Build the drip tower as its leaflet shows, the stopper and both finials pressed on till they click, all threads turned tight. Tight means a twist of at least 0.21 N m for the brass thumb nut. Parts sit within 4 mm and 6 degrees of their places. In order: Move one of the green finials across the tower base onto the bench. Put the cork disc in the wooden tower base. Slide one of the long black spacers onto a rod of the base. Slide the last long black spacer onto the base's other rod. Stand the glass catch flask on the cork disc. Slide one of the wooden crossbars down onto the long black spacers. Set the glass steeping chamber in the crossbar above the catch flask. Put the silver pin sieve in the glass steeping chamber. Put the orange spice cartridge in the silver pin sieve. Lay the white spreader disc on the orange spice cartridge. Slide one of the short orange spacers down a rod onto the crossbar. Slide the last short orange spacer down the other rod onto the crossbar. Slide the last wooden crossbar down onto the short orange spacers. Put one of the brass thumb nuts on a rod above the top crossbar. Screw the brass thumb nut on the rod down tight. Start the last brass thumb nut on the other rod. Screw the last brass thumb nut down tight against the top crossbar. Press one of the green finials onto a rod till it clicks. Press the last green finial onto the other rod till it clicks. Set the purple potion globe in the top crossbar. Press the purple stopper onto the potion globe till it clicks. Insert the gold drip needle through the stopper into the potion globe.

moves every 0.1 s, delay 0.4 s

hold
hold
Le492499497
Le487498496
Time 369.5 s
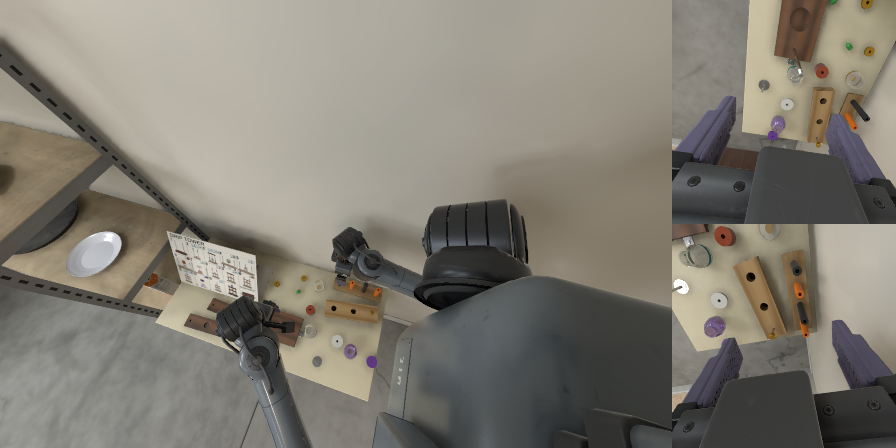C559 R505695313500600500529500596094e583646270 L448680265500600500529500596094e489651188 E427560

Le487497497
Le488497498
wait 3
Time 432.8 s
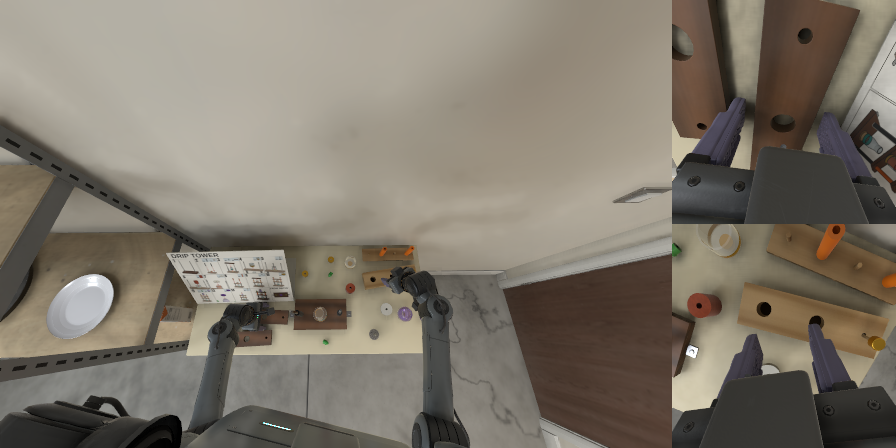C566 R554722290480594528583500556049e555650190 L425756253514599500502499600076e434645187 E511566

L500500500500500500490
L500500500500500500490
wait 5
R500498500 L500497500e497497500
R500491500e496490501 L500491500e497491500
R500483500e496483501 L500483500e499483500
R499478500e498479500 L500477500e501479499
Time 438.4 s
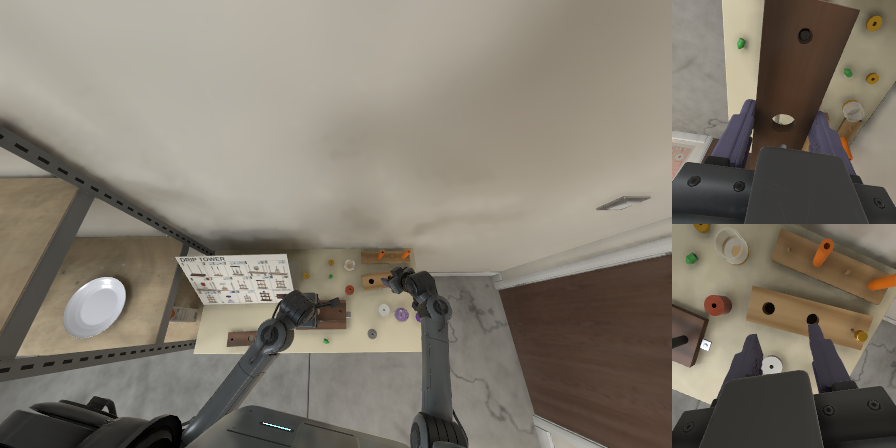C566 R551724293481594528583500556049e551652193 L482706260514599500499500600056e421645187 E511566

L500527500
L500527500
L499526500
L499526500
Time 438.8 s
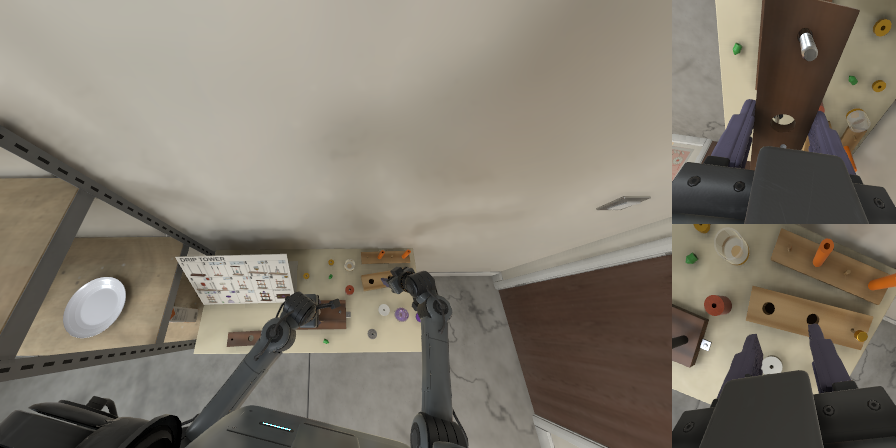C566 R551724293481594528583500556049e551652193 L482715260514599500499500600056e422645187 E511566

L500525500e502503507
L500520500e501503507
L499515500e501502505
L500510500
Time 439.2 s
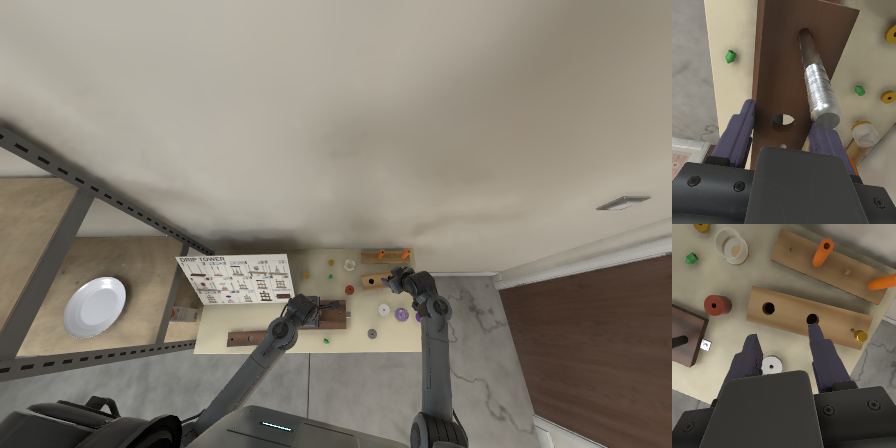C566 R551724293481594528583500556049e551652193 L482727260514599500499500600056e424646189 E511566

L500508500
hold
hold
hold
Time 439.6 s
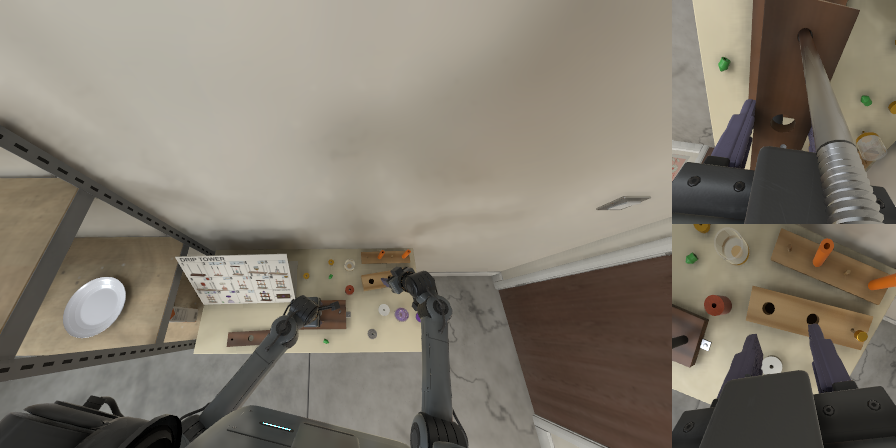C566 R551724293481594528583500556049e551652193 L482736260514599500499500600056e425647192 E511566

R490503505500499500521 L500501499499500500513
R479506511
R468509517500498500500 L499501500500500500500
R462511520500497500500
R459512522500497500500
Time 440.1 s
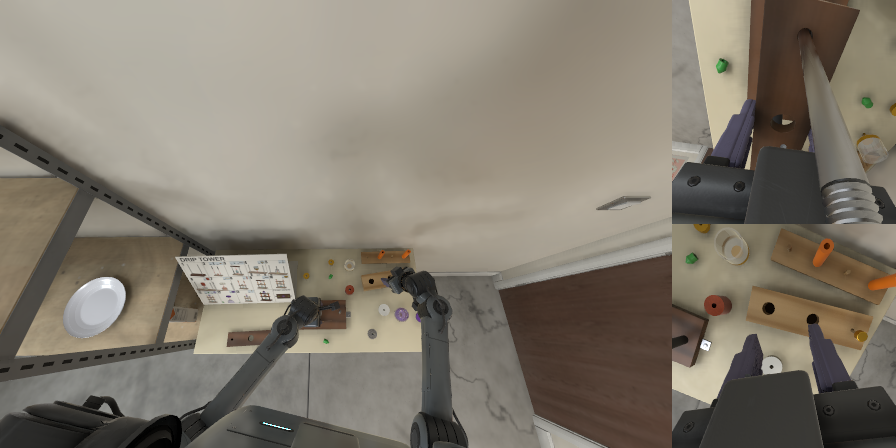C566 R551724293481594528583500556049e551652193 L482737260514599500499500600056e425648192 E511566

R459512522500497500500
R459511521501497500500
R461510520501498500500 L500498500
R472511515500498500500 L500488500
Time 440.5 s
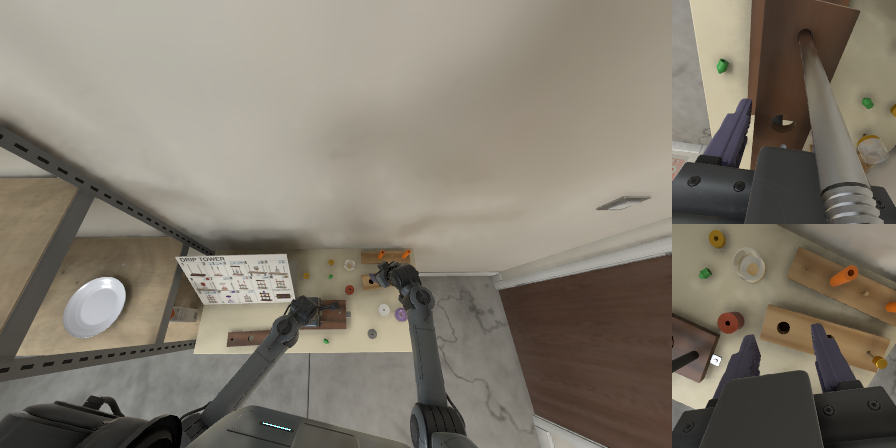C566 R536729301479594527581501559068e551651202 L482737260514599500499500600069e425648192 E511566

R484511509 L501476501501502500500
R494507503 L501472505503508500500
R498502501 L500474511505514501500
L498477518506517501500
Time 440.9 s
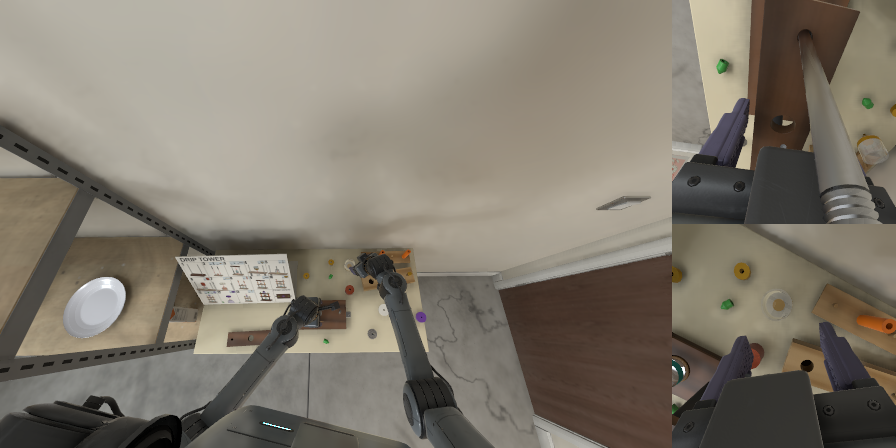C566 R519734310478594527579500562070e547649214 L482736260514599500499500600069e425647191 E511566

L497480523507518501500
L493483524507518502500
L489485523506518502500
L486485522506517502500
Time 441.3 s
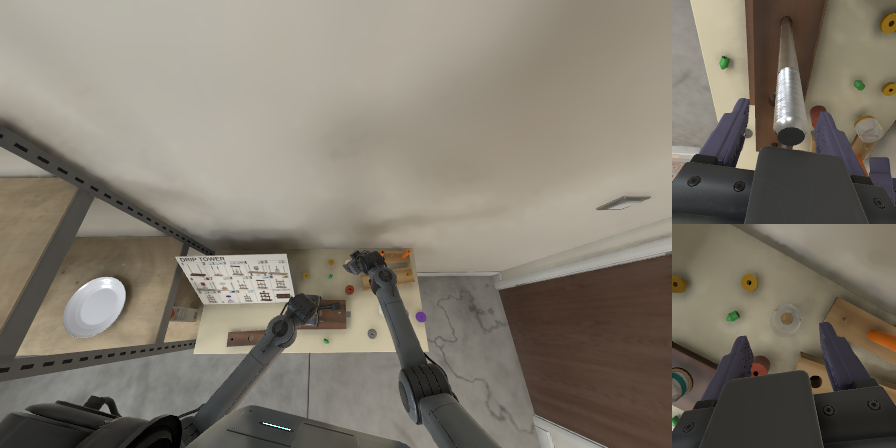C566 R516736312478594527578500563070e547649217 L482724263513599504514495599069e420647193 E511566

L484486520507517503500
L480486518507517503500
L477487516506517503500
L477487513506517503500e492498499
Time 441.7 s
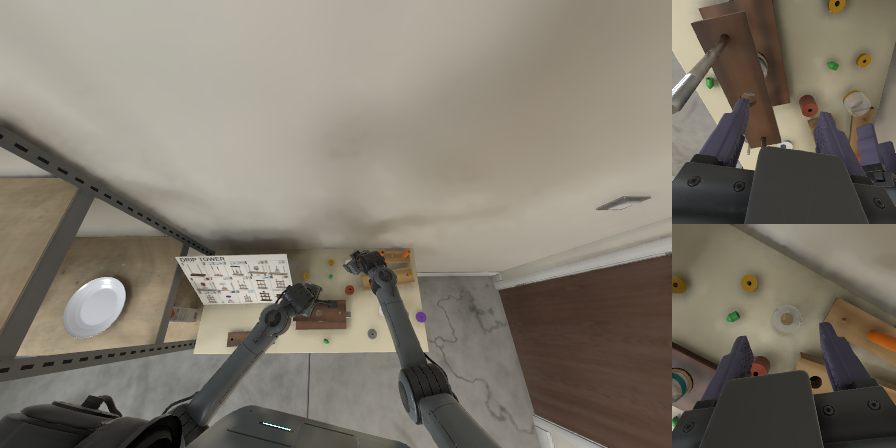C566 R516736312478594527578500563070e547649217 L478717274513599510540486590069e417648197 E511566

L476487512506517504500e489498500
L474487512506517505500
L475488510506517504500
L474488509506517504500
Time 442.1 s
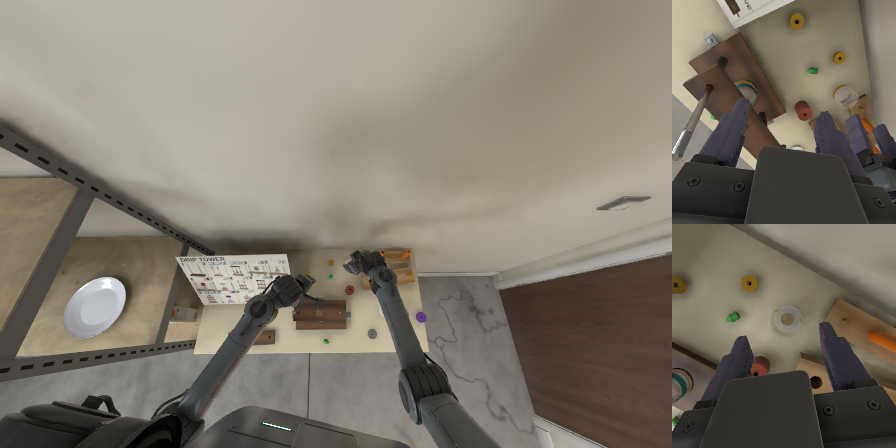C566 R516736312478594527578500563070e547649217 L470712281512598516560480577069e415647197 E511566

L474488508506517505500
L474488509506517506500
L474487509506517506500e481495504
L474487509506517506500e478494505
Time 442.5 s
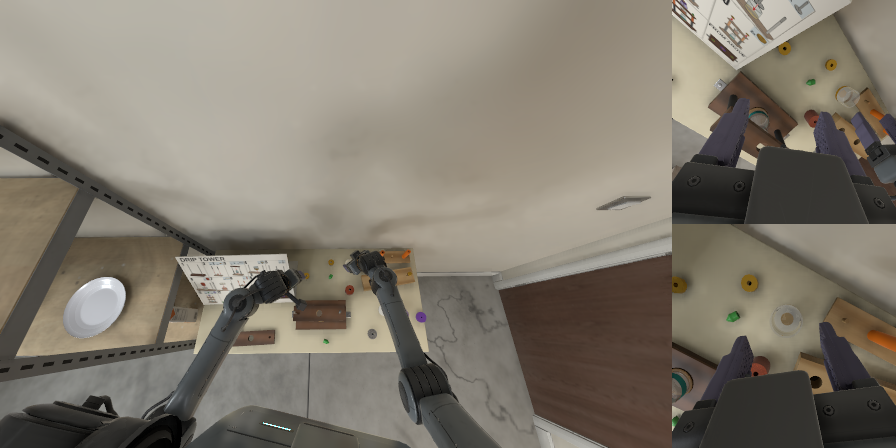C566 R516736312478594527578500563070e547649217 L458705286511597523581478554069e411646196 E511566

L473487509506516506500e477493505
L474488509506516506500e476492505
L475487510506517507500
L476487511506517507500
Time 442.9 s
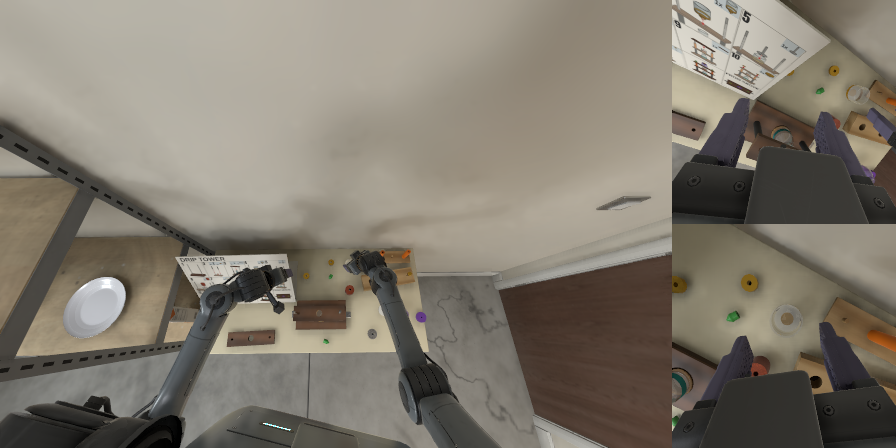C566 R516736312478594527578500563070e547649217 L448700289510595529593481531069e406645196 E511566

L477486512506516507500
L479487511505514507500
L483489510504511506500
L490494507502507503500
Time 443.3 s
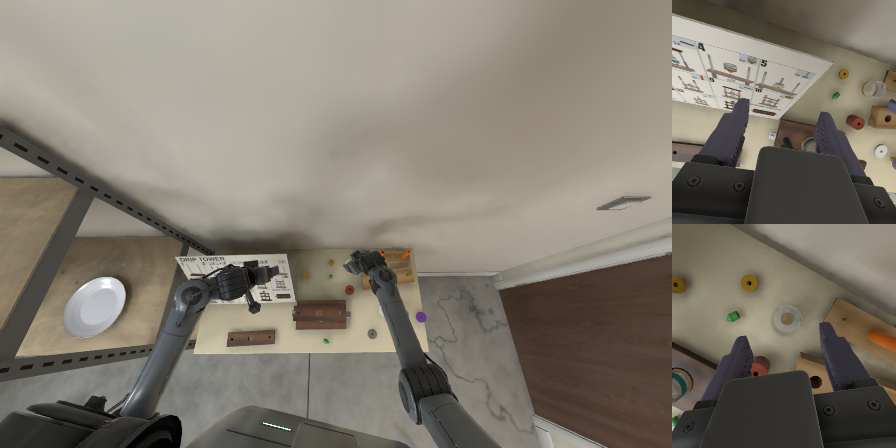C566 R516736312478594527578500563070e547649217 L436695293509593536599489505069e395641199 E511566

hold
hold
hold
hold
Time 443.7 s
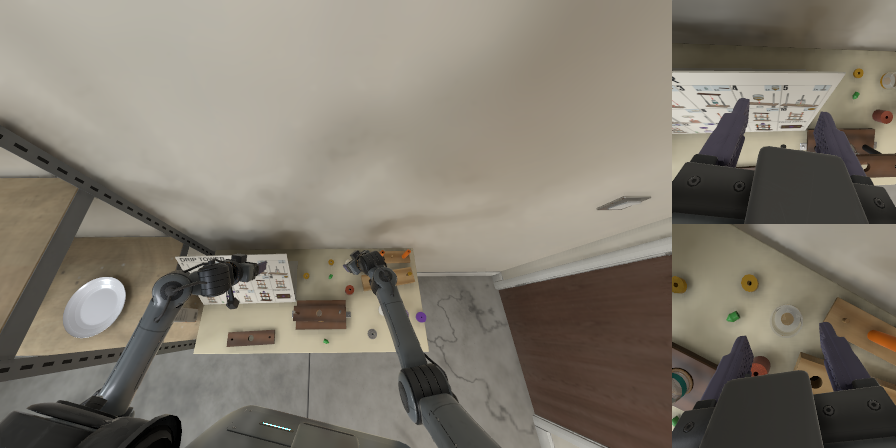C566 R516736312478594527578500563070e547649217 L427689298508591541598500482069e384635202 E511566

R500501500
R500506500e499505499 L500505500e500504498
R500513500e499513499 L500513500e500513498
R500520499e500519500 L500520499e500519498
R500523500e500520501 L501523499e500520498
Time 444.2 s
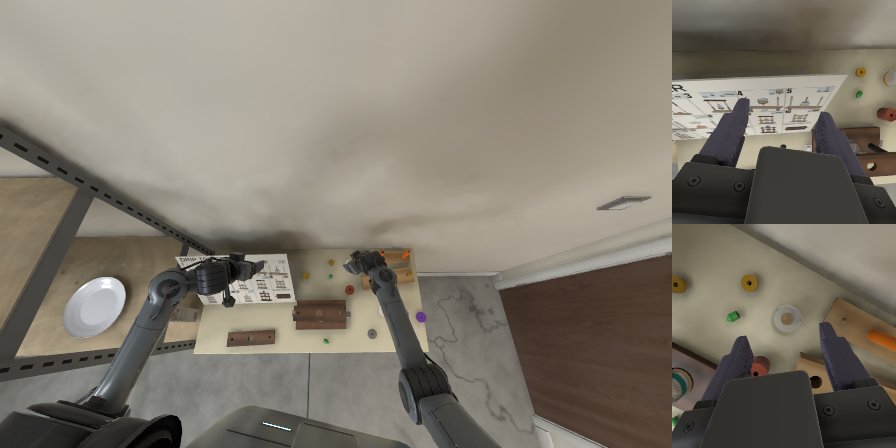C566 R516736312478594527578500563070e547649217 L426688299508591541598500481069e384635203 E511566

R500522501e500520501 L501522500e499519498
R500516501e500521498 L500517500e499520500
R500508500e500514497 L499509500e500513501
Re500505498 Le500505501
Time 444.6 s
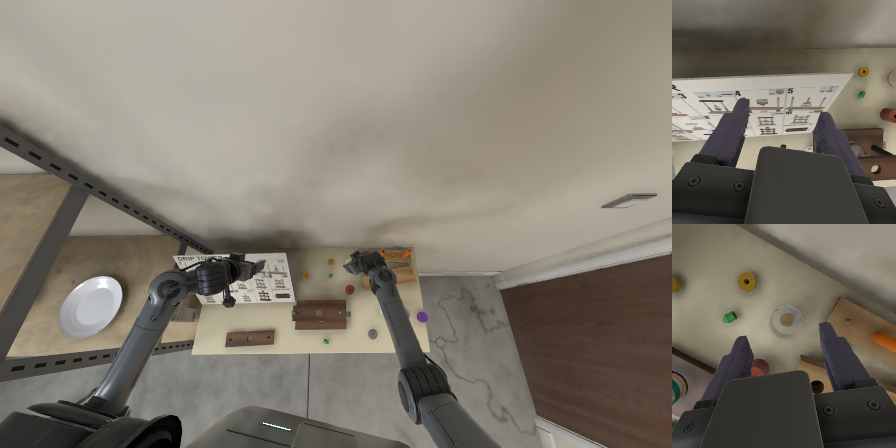C566 R516738312479594527579500561070e544649217 L425689302509591541598500479069e381635206 E511566

L500499501
hold
hold
R498509502500500499500
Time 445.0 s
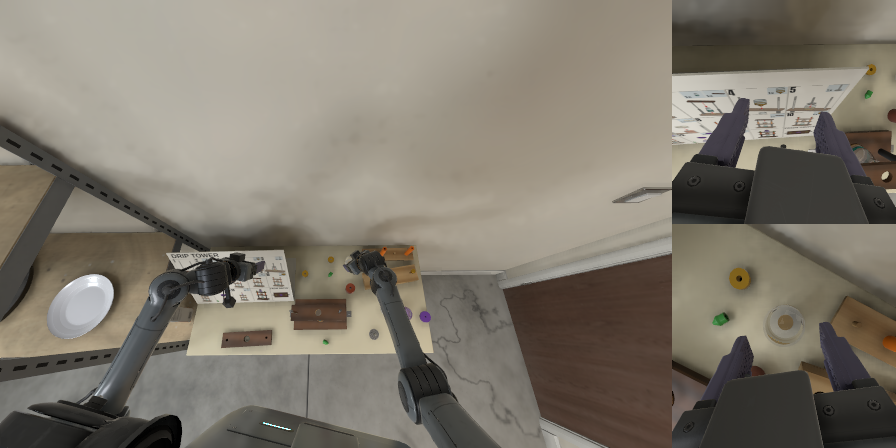C566 R519734308478594526578500563070e549647213 L429687295508591541598500482069e387633198 E511566

R496517505
R495520507
R495520507
R496517505
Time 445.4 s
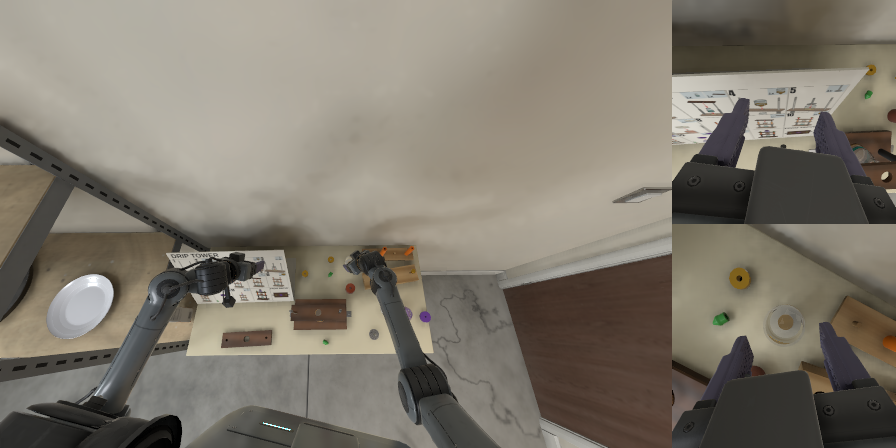C566 R519735308478594526578500563070e549646215 L429686295508591541598500482069e387633198 E511566

R497511503
hold
R500501500
hold
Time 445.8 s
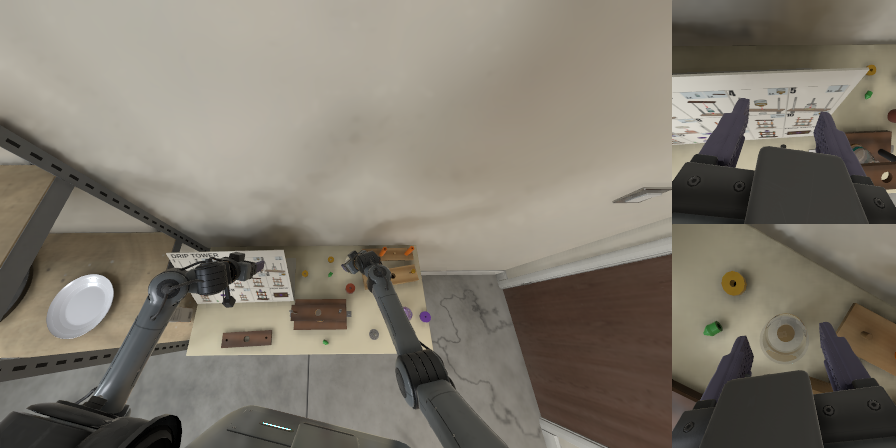C566 R516743311479594526578500563070e547642224 L429686295508591541598500482069e387633198 E511566

R500500500500499500460
R500500500500499500460
R501500500500500500460
R500500500
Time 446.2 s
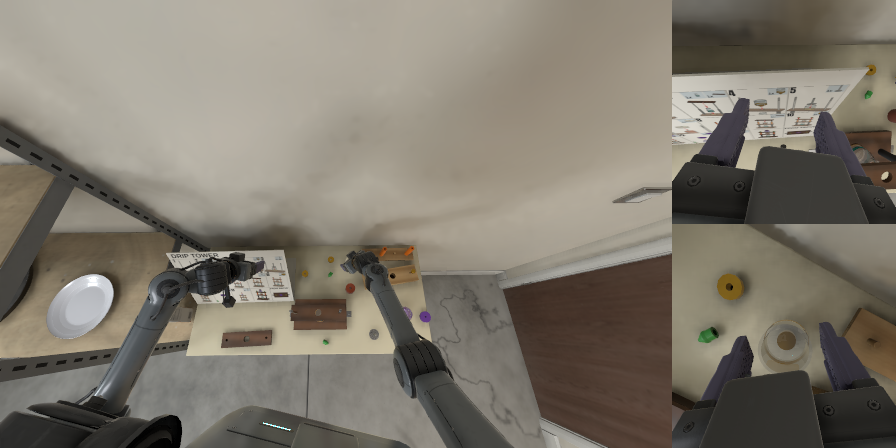C566 R516746312479594526578500563070e547642226 L429686295508591541598500482069e387633198 E511566

R500500500500500500460
R500500500500500500490
R500500500500500500490
R500500500500500500490
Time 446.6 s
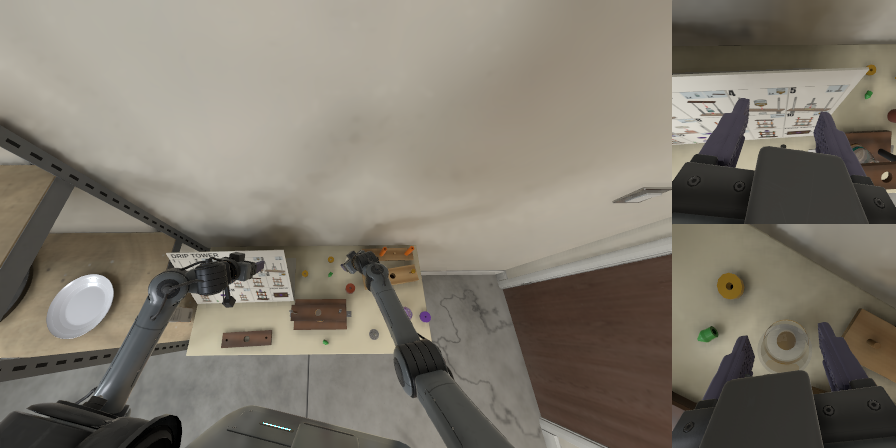C566 R516745312479594526577500564053e547642226 L429686295508591541598500482069e387633198 E511566

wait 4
R500490500
R498479498
R494470489500501500500
R489465480500502500500
R484465471
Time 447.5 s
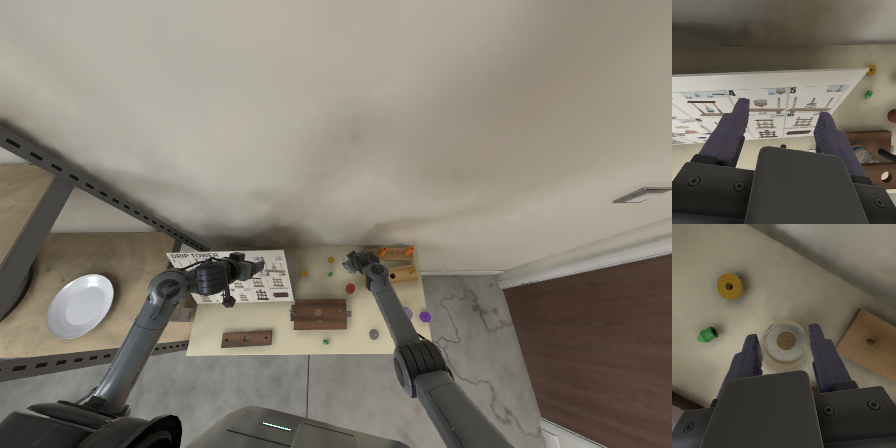C566 R516745312479594526577500564049e547642226 L429686295508591541598500482069e387633198 E511566

R481468467500501500500
R479470465500502500500
R477472464500502500500
R477473464
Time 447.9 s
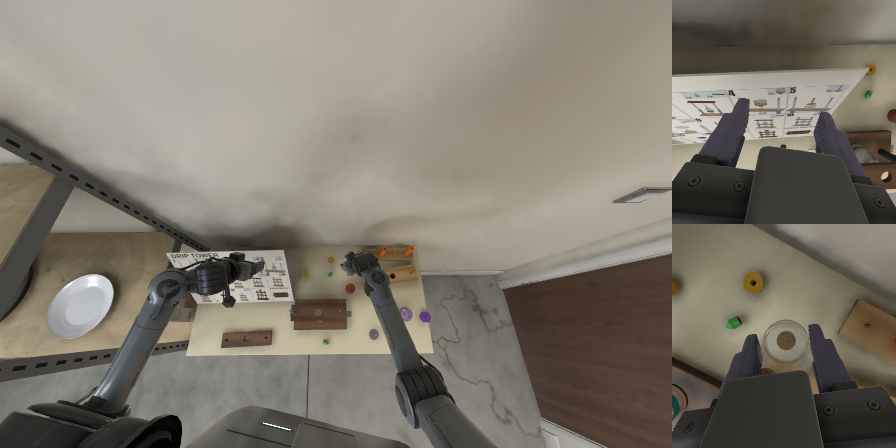C566 R512729304479594527578500562049e548648207 L429686295508591541598500482069e387633198 E511566

R477473464500501500500
R476474464500502500500
R476475463500502500500
R476477462
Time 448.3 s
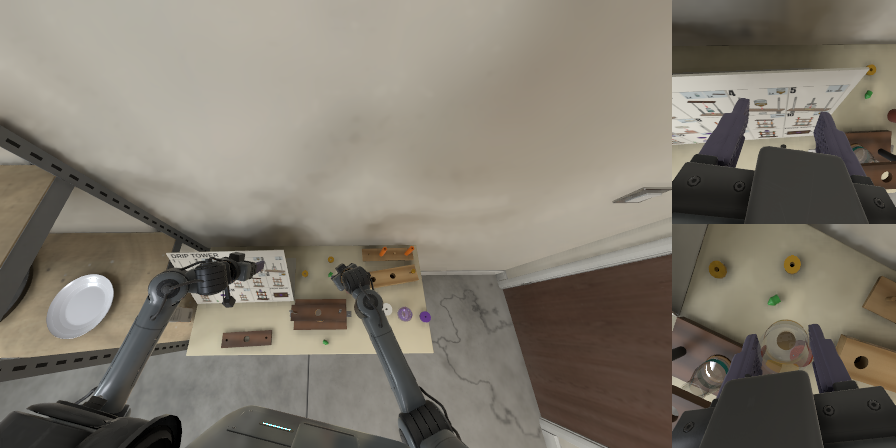C566 R504718290480594528580499560049e549649194 L429686295508591541598500482069e387633198 E511566

R477479462499501501500
R478485464499502501500
R481494468
R488506480
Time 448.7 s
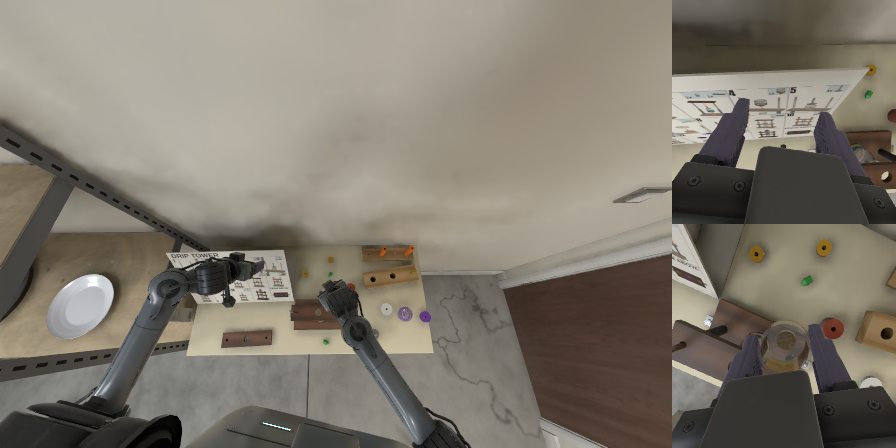C566 R493706274481594528581499558049e556649185 L429686295508591541598500482069e387633198 E511566

R495513491500500500500
R498510497
hold
hold
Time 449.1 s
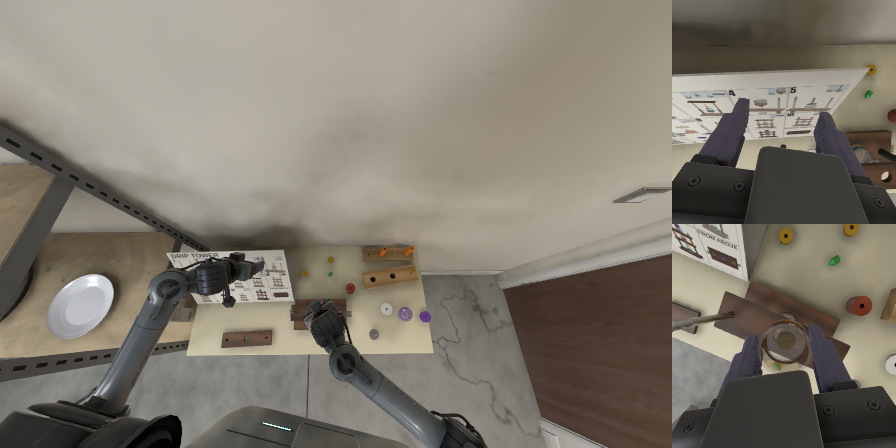C566 R485702258481594528582500557049e565649187 L429686295508591541598500482069e387633198 E511566

hold
R500507500
R500514500500501499500
R500516499
R500515500500500500500
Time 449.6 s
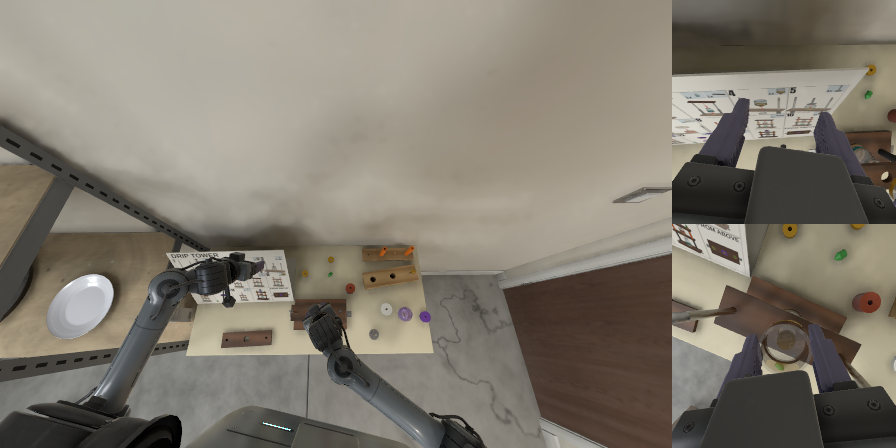C566 R484705257481594528582500557049e564649186 L429686295508591541598500482069e387633198 E511566

R500513500
R500509500
R500505500
hold
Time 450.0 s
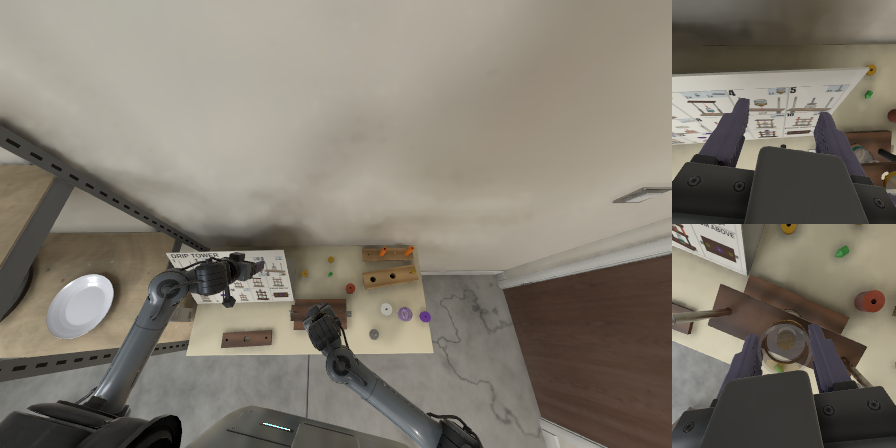C566 R484711257482594528583499556049e563649185 L429686295508591541598500482069e387633198 E511566

hold
R500501500500500500513
hold
hold
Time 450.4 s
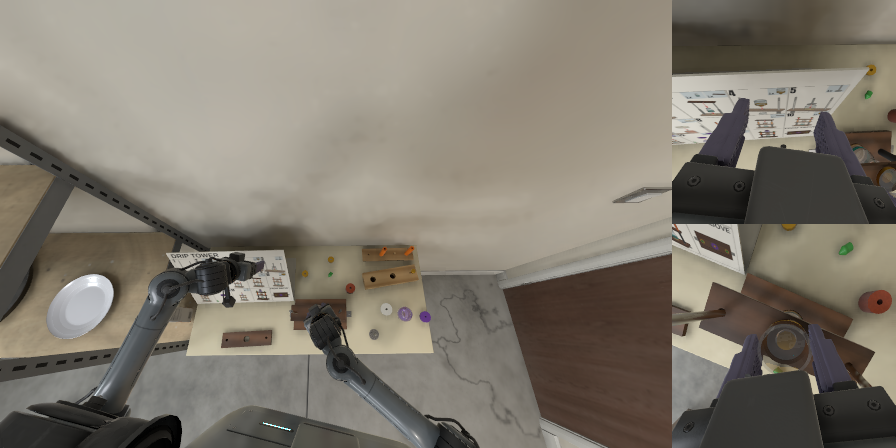C566 R484714257481594528583500556049e562649184 L429686295508591541598500482069e387633198 E511566

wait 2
R500500500
R501498499
R502489496
R504480493500500500465
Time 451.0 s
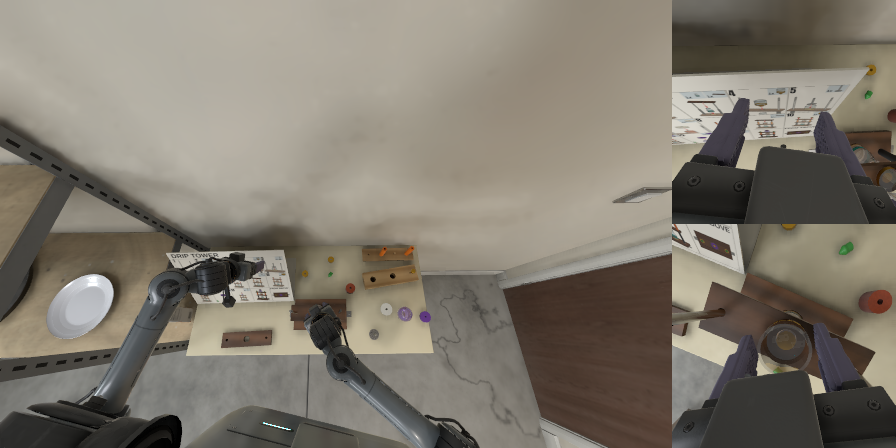C566 R484714257481594528583500556062e562649184 L429686295508591541598500482069e387633198 E511566

R507478488
R510483483
R516497474500499500500
R523510468500498500500
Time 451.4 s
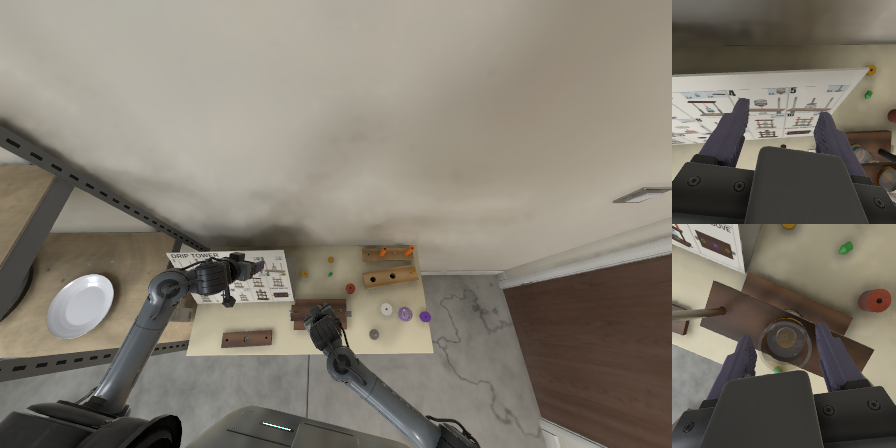C566 R484712257481594528583500556062e563649184 L429686295508591541598500482069e387633198 E511566

R531518469500498500500e524489465
R536522476500498500500e522486462
R540522483500498500500
R544521488
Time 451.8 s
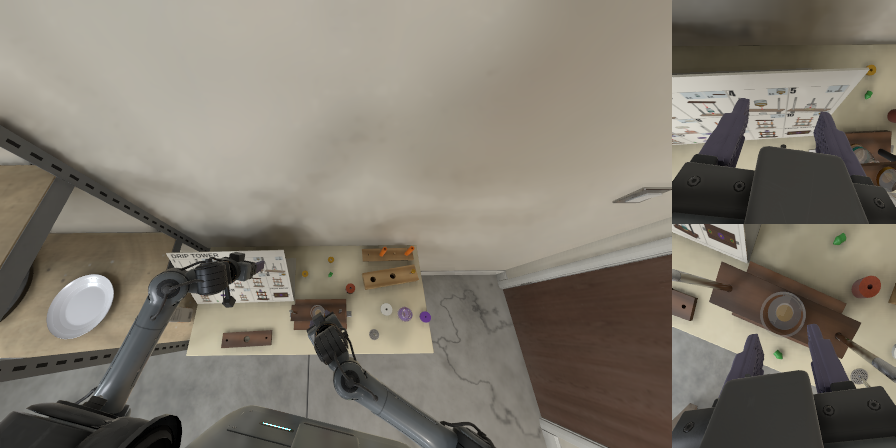C566 R489706249481594528583500556040e572648182 L429686295508591541598500482069e387633198 E511566

R545520492500498500500
R545520494
R546519496500498500500
R546519497
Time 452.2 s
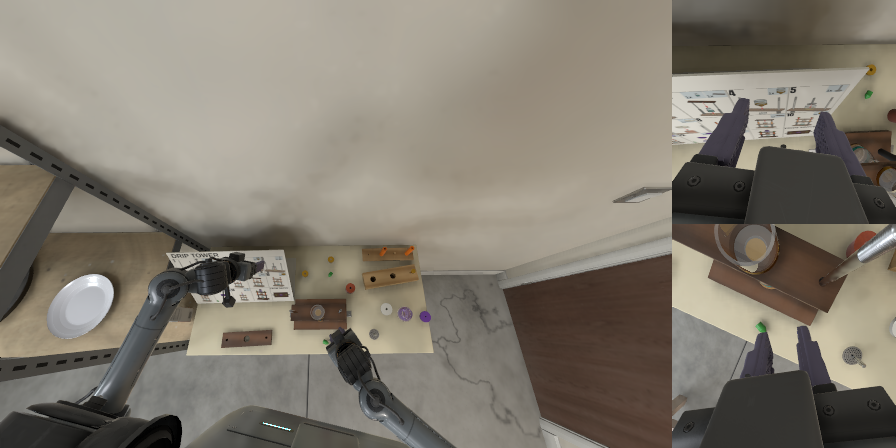C566 R507716238480594528581500559027e585640165 L429686295508591541598500482069e387633198 E511566

R544521498500499500500
R540522498500498501500
R528520499
R516517501
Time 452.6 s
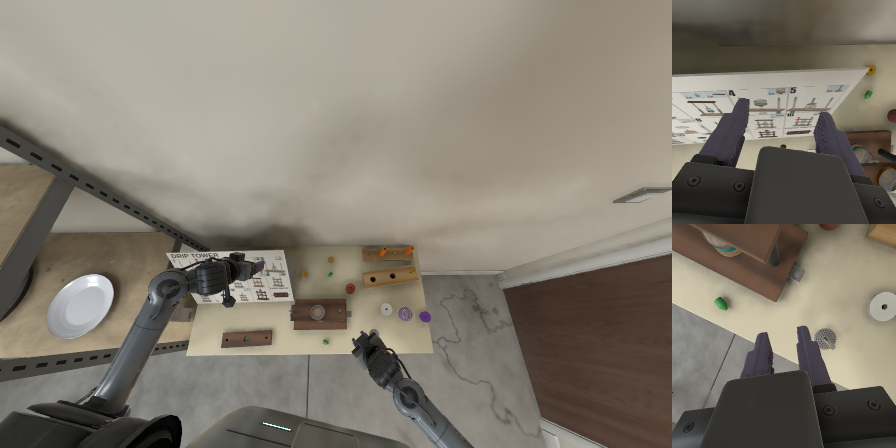C566 R527724235479594527579499561027e595634160 L429686295508591541598500482069e387633198 E511566

R505510501
hold
hold
hold
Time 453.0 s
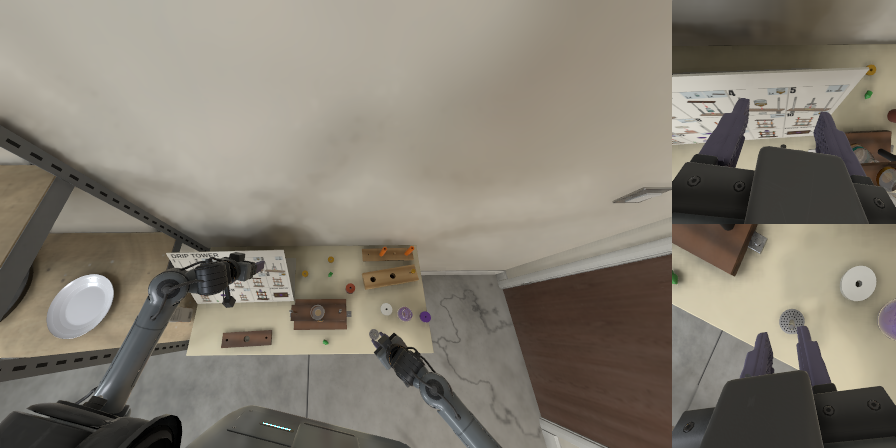C566 R542733235478594527578500563027e600631161 L429686295508591541598500482069e387633198 E511566

R497508503500499499500
R495517506
R494521507
R495520506
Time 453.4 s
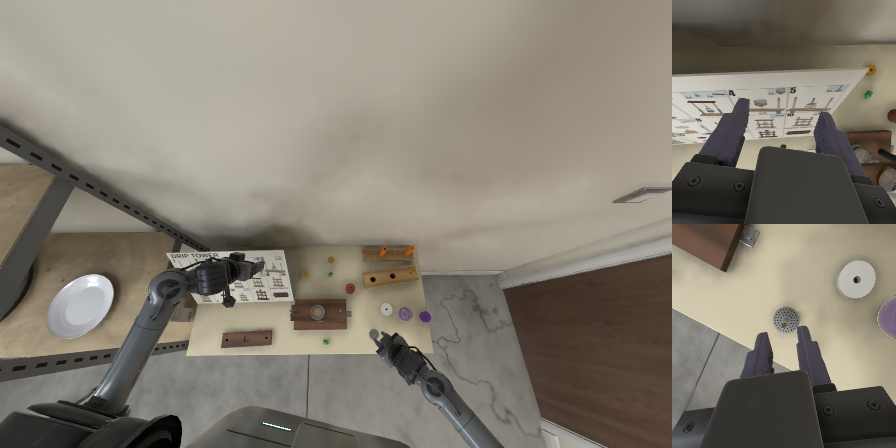C566 R543735235478594527578500563027e600632161 L429686295508591541598500482069e387633198 E511566

R497516504
R497511503
R499505502
hold
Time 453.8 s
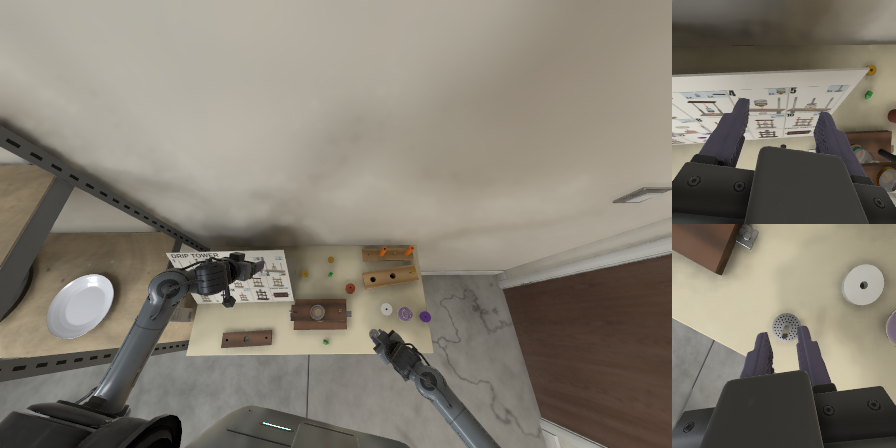C566 R541741237479594527577500564027e596635164 L429686295508591541598500482069e387633198 E511566

hold
R500500499499500500472
hold
hold
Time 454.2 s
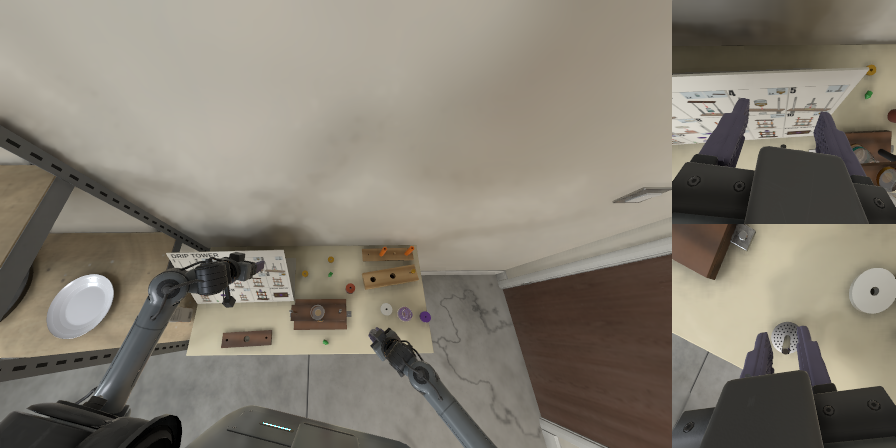C566 R540746239479594527577499564027e592638167 L429686295508591541598500482069e387633198 E511566

hold
hold
hold
hold
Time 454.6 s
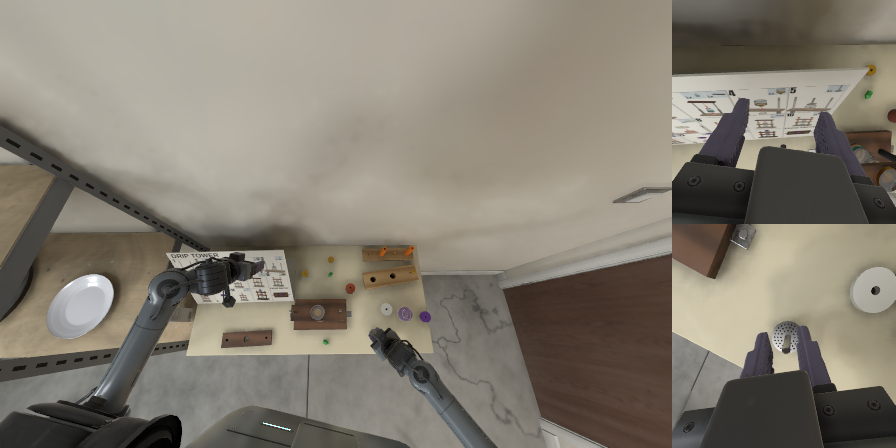C566 R540746238479594526577500564023e592638167 L429686295508591541598500482069e387633198 E511566

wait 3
R500489500
R498476500
R490465499500501500500
R479459498500502500500
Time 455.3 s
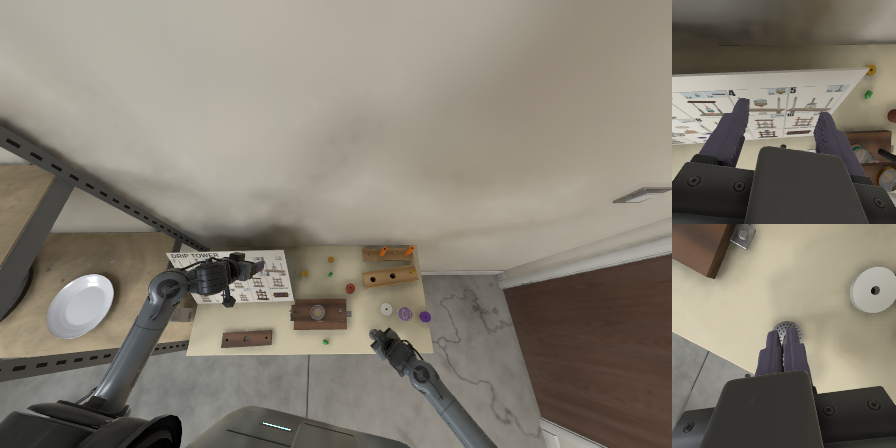C566 R540746238479594526577500564006e592638167 L429686295508591541598500482069e387633198 E511566

R469458498
R464460500500501500500
R461462503500502500500
R460464505500502500500
